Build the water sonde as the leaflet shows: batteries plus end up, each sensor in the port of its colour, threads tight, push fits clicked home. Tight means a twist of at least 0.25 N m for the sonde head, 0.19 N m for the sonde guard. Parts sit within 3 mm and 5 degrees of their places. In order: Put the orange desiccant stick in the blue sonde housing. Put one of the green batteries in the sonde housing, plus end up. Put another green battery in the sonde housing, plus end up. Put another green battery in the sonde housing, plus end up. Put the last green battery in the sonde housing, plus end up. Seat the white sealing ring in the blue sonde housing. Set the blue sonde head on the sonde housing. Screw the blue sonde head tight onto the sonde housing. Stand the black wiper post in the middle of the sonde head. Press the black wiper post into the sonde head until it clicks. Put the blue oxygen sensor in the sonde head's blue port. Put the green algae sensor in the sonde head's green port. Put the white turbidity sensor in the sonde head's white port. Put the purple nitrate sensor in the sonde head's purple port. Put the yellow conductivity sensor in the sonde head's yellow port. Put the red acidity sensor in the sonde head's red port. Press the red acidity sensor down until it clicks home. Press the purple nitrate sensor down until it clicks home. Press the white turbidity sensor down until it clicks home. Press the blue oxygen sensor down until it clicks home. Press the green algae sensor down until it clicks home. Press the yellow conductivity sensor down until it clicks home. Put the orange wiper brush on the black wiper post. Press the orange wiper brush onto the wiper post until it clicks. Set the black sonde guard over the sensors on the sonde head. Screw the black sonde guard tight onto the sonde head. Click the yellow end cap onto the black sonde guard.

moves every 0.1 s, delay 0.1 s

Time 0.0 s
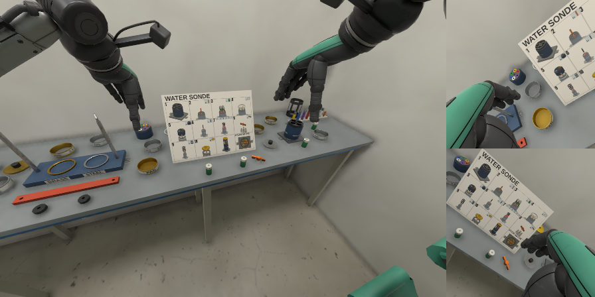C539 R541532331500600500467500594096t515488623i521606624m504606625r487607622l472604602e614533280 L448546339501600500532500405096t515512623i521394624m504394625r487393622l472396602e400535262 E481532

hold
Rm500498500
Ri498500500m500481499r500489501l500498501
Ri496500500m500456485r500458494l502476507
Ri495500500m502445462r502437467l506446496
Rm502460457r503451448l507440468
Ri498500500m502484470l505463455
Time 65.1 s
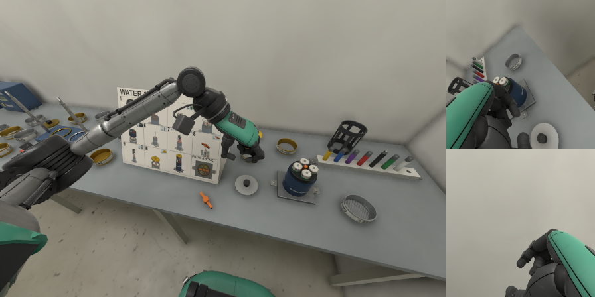C545 R545430323513582556519442580017t515524624i515570626m506543574r490540566l478539560e573476252 L506577313500600501403500524011t517471606i517434608m506456574r490460566l478461559e408558297 E513538

L447491488t499506500
L456492491499500500500t500501499i501506498m500500498r500500498l501500499
L466493493t500498500i500501500m500500501r499500500l501500500
L481496496500500500500t500497499i500502499m500500501r499500500
L493498498t500500501i499498501r500500501
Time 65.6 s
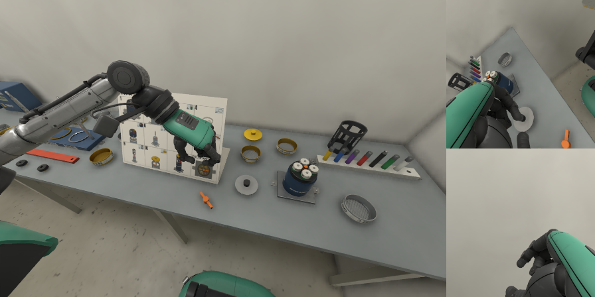C545 R545430323513582556519442580017t515524624i515570626m506543574r490540566l478539560e573476252 L482572307501600501403501523008t517471606i518439607m506456573r490460565l479461559e388549281 E513538

Lt500499501i500499501
hold
hold
hold
B500502499
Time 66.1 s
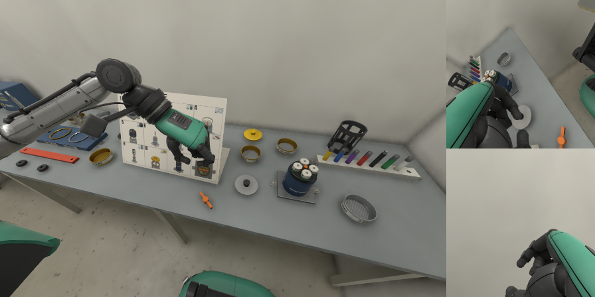C545 R545430323513582556519442580017t515524624i515570626m506543574r490540566l478539560e573476252 L480572307500600501403500523007t517469607i518438608m506456574r490460566l479461559e386548280 E513538

B499508494
B497517487
B496527480
B495536474
B494543469
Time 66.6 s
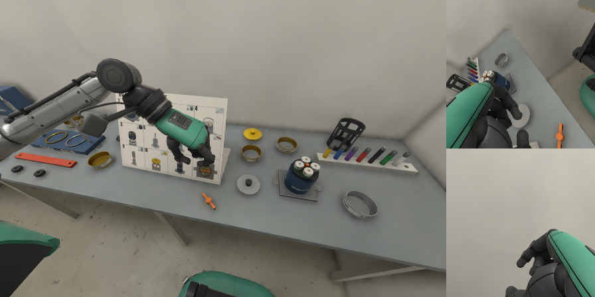C545 R545430323513582556519442580017t515524624i515570626m506543574r490540566l478539560e574476252 L480572307500600501403500524007t517469607i518438608m506456574r490460566l479461559e386548279 E513538

B493548464
B494551461
B494553460
B493554460
B493553461
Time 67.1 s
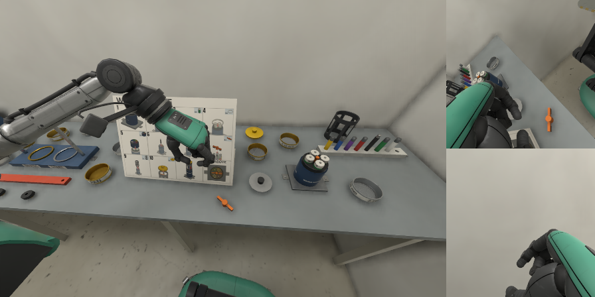C545 R545430323513582556519442579017t515524624i515570626m506543574r490540566l478539560e575476253 L480572307500600501403500523007t517469607i518438608m506456574r490460566l479461559e388548278 E513538

B494549463
B494544467
B495537472
B496530477
B497521484
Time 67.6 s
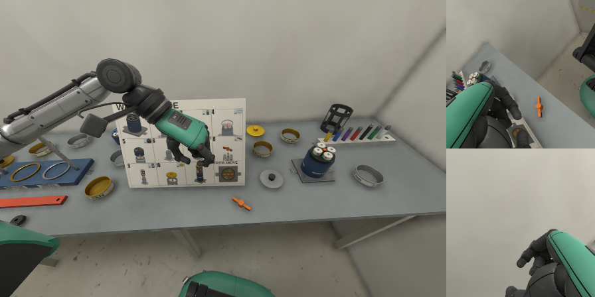C545 R544429323513582556519442580017t515524624i515570626m506543574r490540566l478539560e575476252 L481572307501600501403501523007t517469607i518438608m506456574r490460566l479461559e388548279 E513538

B498512491
hold
hold
hold
hold
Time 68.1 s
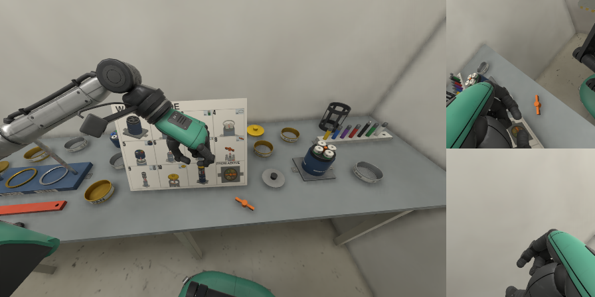C545 R545430323513582556519442580017t515524624i515570626m506543574r490540566l478539560e573476252 L480572307500600501403500523007t517469607i518438608m506456574r490460566l479461559e386548280 E513538

hold
hold
hold
hold
hold
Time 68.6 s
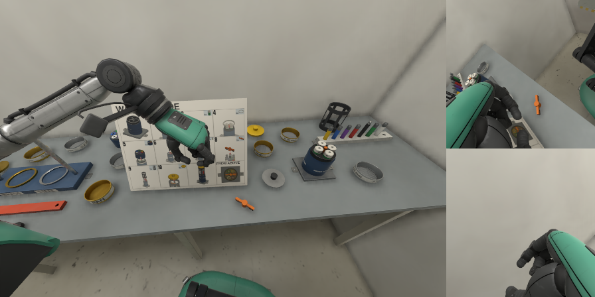C545 R545430323513582556519442580017t515524624i515570626m506543574r490540566l478539560e573476252 L480572307501600501403500523007t517469607i518438608m506456574r490460566l479461559e386548280 E513538

hold
R499500500
R500505502e498509508 L500505500e502510501
R501514503e495520517 L500514500e503524503
R502525505499500500500e494531522 L501524501499500500500e504536505
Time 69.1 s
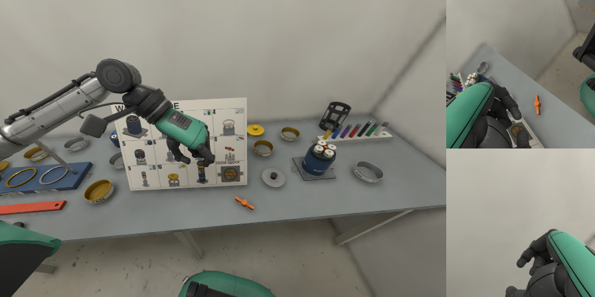C545 R545430323513582556519442579017t515524624i515570626m506543574r490540566l478539560e573476253 L480572307500600501403500523007t517469607i518438608m506456574r490460566l479461559e386548280 E513538

R501530505e495535522 L501529502e503539505
R500530504e496535521 L500529501e503538505
R500527500e495532518 L500526499e502535504
R499523497e493529516 L500523499e502533505
R499519496e491525513 L500520499e502532506
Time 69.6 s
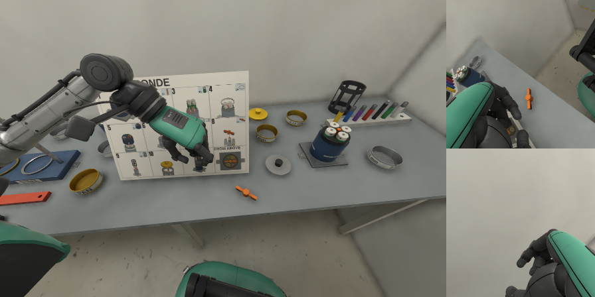C549 R543430319513582556519443580017t515524624i515570626m506543574r490540566l478539560e570478257 L479571300501600500403501523007t517469607i518438608m506456574r490460566l479461559e386551274 E513538

R499514495e487521508 L500515499e503531508
R499507495e486513504 Le504525508
R499500495e489505501 L500501499501500500500
hold
hold
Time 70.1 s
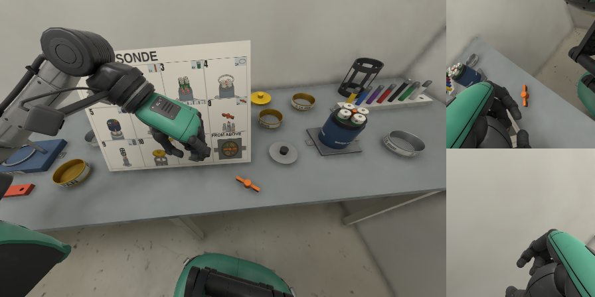C551 R542423312513582556518443580017t515524624i515570626m506543574r490540566l478539560e563476256 L478566295501600501403500523007t517469607i518438608m506456574r490460566l479461559e386554272 E513538

L500501499
hold
L500491501499500500500
L500476501498500501500
L499460504
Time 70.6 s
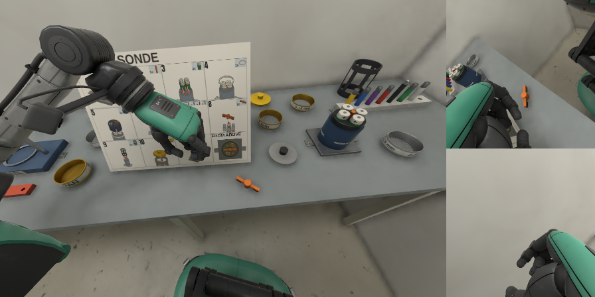C551 R542424312513582556518443580017t515524624i515570626m506543574r490540566l478539560e563476257 L478564296501600500403501523007t517469607i518438608m506456574r490460566l479461559e386554273 E513538

R500500499 L499451508499499501500
L497447514500497500500
L495446519500496500500
L492448524500495500500
L490452528500494500500e512471518
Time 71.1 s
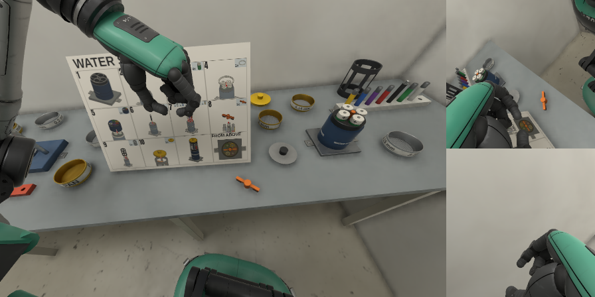C551 R542424312513582556518443580017t515524624i515570626m506543574r490540566l478539560e563476257 L476539302500600500402500519007t517469607i518438608m506456574r490460566l479461559e395548286 E513538

L486457534500493500500e505467511
L482461538500491500500e501466505
L478467541500490500500e499468501
L475473543501489500500e499472500
L471481545501489500500e500480500
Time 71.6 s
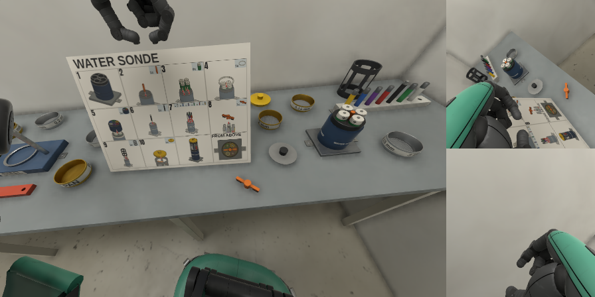C551 R542424312513582556518443580017t515524624i515570626m506543574r490540566l478539560e563476257 L468519321500600499400500504007t517469607i518438608m506456574r490460566l479461559e399533292 E513538

L468488546501488500500e499481499
L465495545501488501500e498486497
L462501543501488501500e498492497
L460507541501488500500
L459513539501487500500
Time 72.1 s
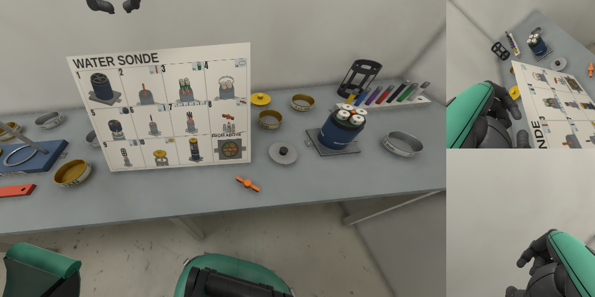C551 R542424312513582556518443580017t515524624i515570626m506543574r490540566l478539560e563476257 L451514343500600499401500484007t517469607i518438608m506456574r490460566l479461559e399524291 E513538

L458519536501487501500
L457524533500488501500
L458529529500489501500
L459533526501490501500
L460536523501490501500
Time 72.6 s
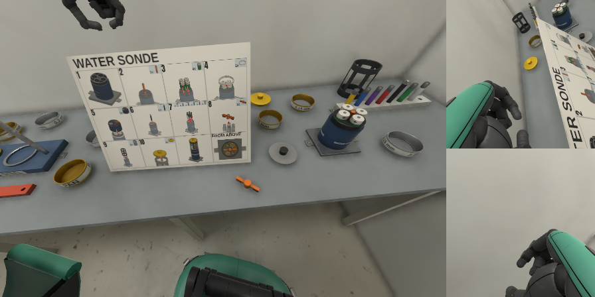C551 R542424312513582556518443580017t515524624i515570626m506543574r490540566l478539560e563476257 L430525360501600499407500464007t517469607i518438608m506456574r490460566l479461559e397525290 E513538

L461539520501491501500
L463542517500492501500e490510490
L466545514500492501500
L469547511501493500500
L473549509501494500500
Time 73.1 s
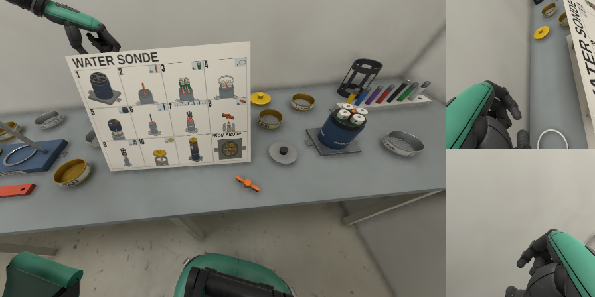C551 R542424312513582556518443580017t515524624i515570626m506543574r490540566l478539560e563476256 L411545369500600499413499450007t517469607i518438608m506456574r490460566l479461559e392530286 E513538

L475551506501495500500
L479552505500496501500
L484553503500497501500
L489553502500498500500
L492548501498499499500
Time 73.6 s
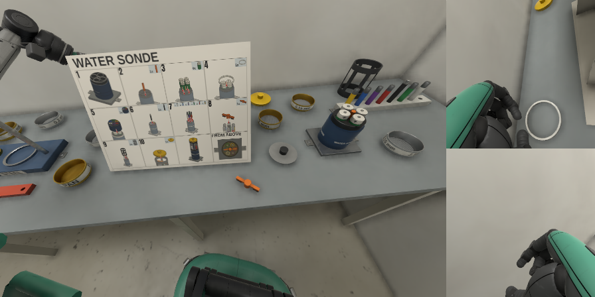C551 R542424312513582556518443580017t515524624i515570626m506543574r490540566l478539560e563476256 L401572372500600499417499444007t517469607i518438608m506456574r490460566l479461559e389539282 E513538

L495539501494499499500
L499525501494499499500
hold
L500501500499500500500
hold
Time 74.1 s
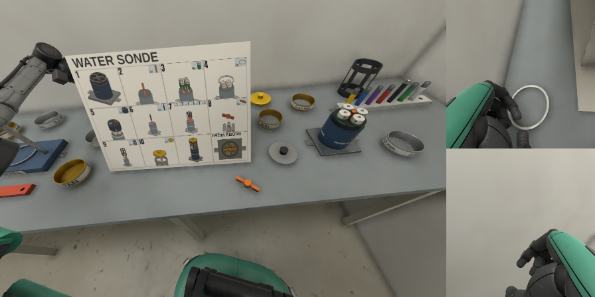C551 R542424312513582556518443580017t515524624i515570626m506543574r490540566l478539560e563476256 L399586373502600492418497443007t517469607i518438608m506456574r490460566l479461559e392543284 E513538

hold
L501502499
L503509498
L505517496
L505519496
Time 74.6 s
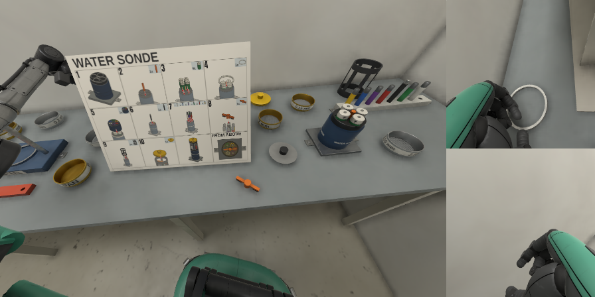C551 R542424312513582556518443580017t515524624i515570626m506543574r490540566l478539560e563476257 L399588372501600492418497443007t517469607i518438608m506456574r490460566l479461559e392544284 E513538

L503517498
L501515499
L500515499t500497500i500503500
L500509500t500495500i500505500
L500503500500499500500i500505500
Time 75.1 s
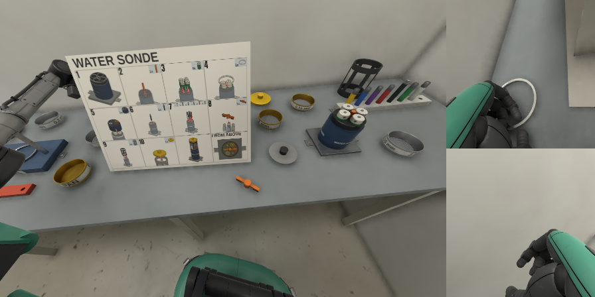C551 R542424312513582556518443580017t515524624i515570626m506543574r490540566l478539560e563476257 L401597371502600492418497443005t517467607i518439608m506456574r490460566l479461559e391547282 E513538

Li500505500
L499501499500500500500i500505500
Lt500498499i500505500
Li500504500
Lt500497500
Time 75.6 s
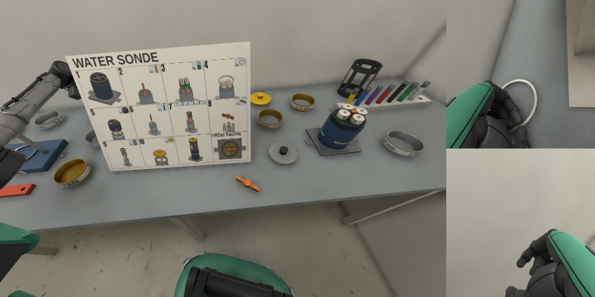C551 R542424312513582556518443580017t515524624i515570626m506543574r490540566l478539560e563476257 L401597371502600492418497443000t517463606i519447608m507456574r490460566l479461559e391548282 E513538

Lt500501500i500501500
Lt501498498i501503498m500500498r500500498l500500499
Lt501497497m500500497r500500497l500500497
L500501500m500500497r500500497l501500497
Lt500496498i500504498m500500497r500500497
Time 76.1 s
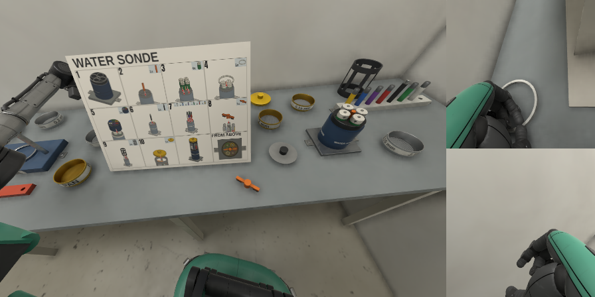C551 R542424312513582556518443580017t515524624i515570626m506543574r490540566l478539560e563476257 L401597371502600492418497443000t518463605i520448607m507456572r490460564l479461557e391548282 E513538

L500500500t500496499m500500497r500500497l501499498
L500497499504501501500m500500497l500500498
L500493499508501502500m500500497r500500497l500500498
L500490499507500502500m500500497l500500498
L500488499m500500497r500499497l500499498
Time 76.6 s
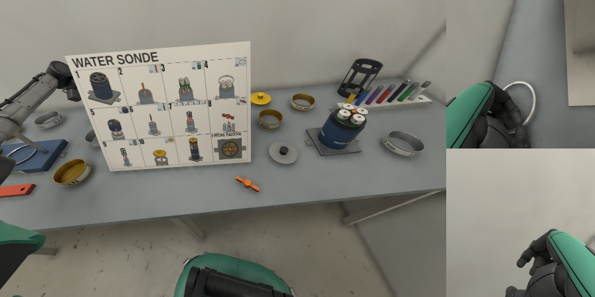C551 R542424312513582556518443580017t515524624i515570626m506543574r490540566l478539560e563476256 L401596371500600499417499444000t518463606i519448607m507456567r490460560l479460554e389547279 E513538

L500484500
L501478500i501505498m500500497l500499498
L502467500m500499498r500499499
L504456499e498485501
L507447497
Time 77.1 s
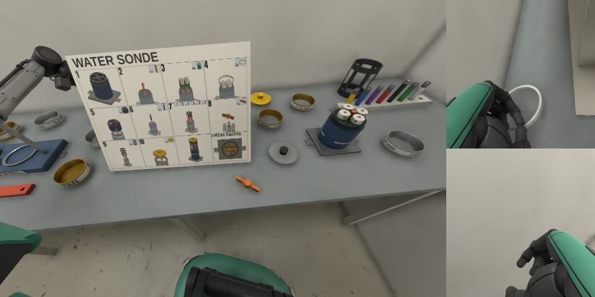C551 R542424312513582556518443580017t515524624i515570626m506543574r490540566l478539560e563476256 L401584371500600500418500443000t517463606i519448608m507456563r490459557l478459551e387545278 E513538

L510444496500499499500t501495498r499499499l500499499
L515444496
L519446495500499500500
L524448493500499500500
L528450492499498500500
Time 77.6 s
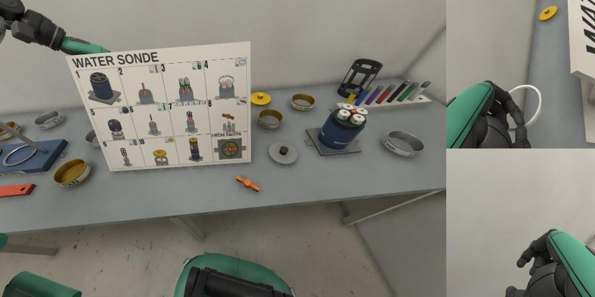C551 R542424312513582556518443580017t515524624i515570626m506543574r490540566l478539560e563476256 L409554369500600501419500442000t517463607i519448608m507455563r490458556l478458550e387536280 E513538

L533453491499498500500
L537456490500498500500e506488507
L541461489500498500500
L543464488500497500500
L547469487500497500500
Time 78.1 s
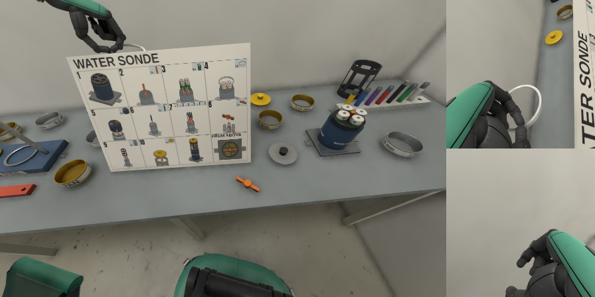C551 R542424312513582556518443580017t515524624i515570626m506543574r490540566l478539560e563477257 L426535364500600500421500439000t517463607i519448608m507455563r490458556l478458550e390532283 E513538

L548471486500497499500
L550476486500497499500
L552479486500497500500e514492512
L554482485500497500500
L554485484500497500500
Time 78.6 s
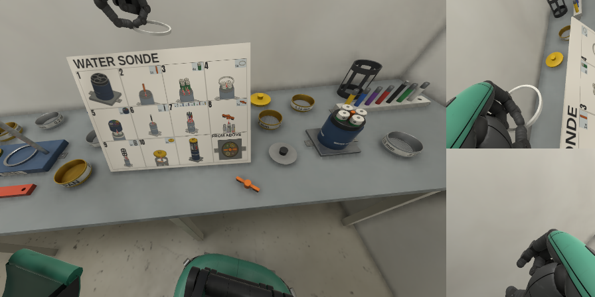C551 R542424312513582556518443580017t515524624i515570626m506543574r490540566l478539560e563477257 L451522357500600500424500435000t517463607i519448608m507455563r490458556l478458550e396529289 E513538

L554489484500497500500
L555491485500497499500
L556493485500497499500
L556496484500497500500e526490514
L556498484500497500500
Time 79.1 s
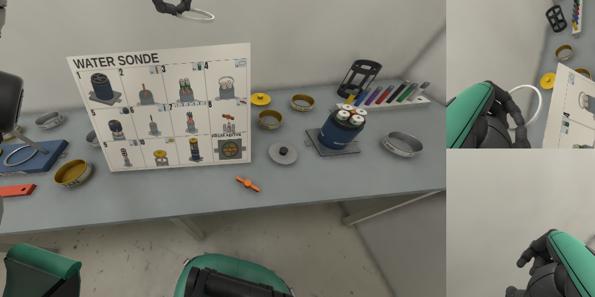C551 R542424312513582556518443580017t515524624i515570626m506543574r490540566l478539560e563476257 L482517348500600500428500430000t517463607i519448608m507455563r490458556l478458550e410524298 E513538

L555500484500497500500
L555502484500497499500
L555505485500496499500
L555507485500496500500
L555508484500497500500e536491507
